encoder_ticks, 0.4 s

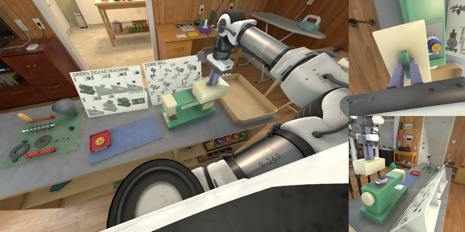R joints 91 111 -83 95 -68 95 90, 631 -327 326, 0 0 -100, 99 11 0, 13. Torso joints 649. Base. Camera 241 -21 672, 57 -17 -80, -29 -96 0
3078,3314,1107,3124,1273,3128,3072,13,649,0,0,2048

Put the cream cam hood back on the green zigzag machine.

2923,3324,1068,2944,1265,3157,3039,0,649,0,0,2048
